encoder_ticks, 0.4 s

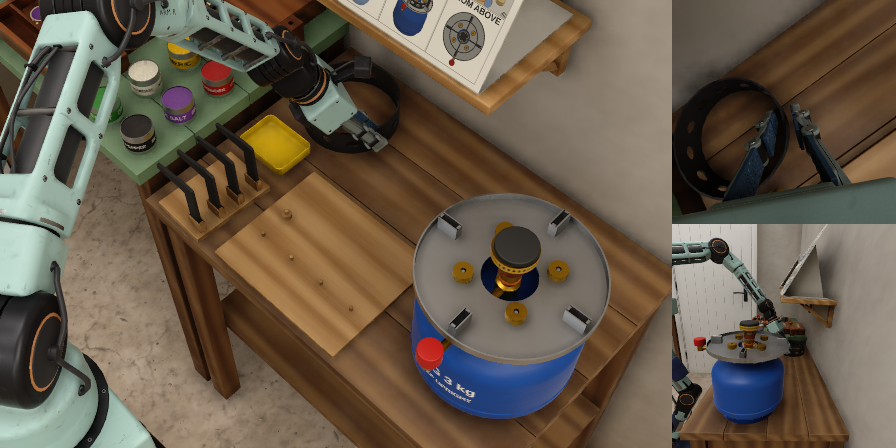R joints -38 70 -22 78 -24 14 76, 694 179 41, 51 -19 -84, -34 -94 0, 24. Torso joints 390. Camera -5 -518 1214, 38 43 -82, 73 -68 -2
1619,2850,1802,2935,1777,2205,2915,24,390

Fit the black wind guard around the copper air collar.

1617,2864,1798,2928,1779,2198,2919,24,390
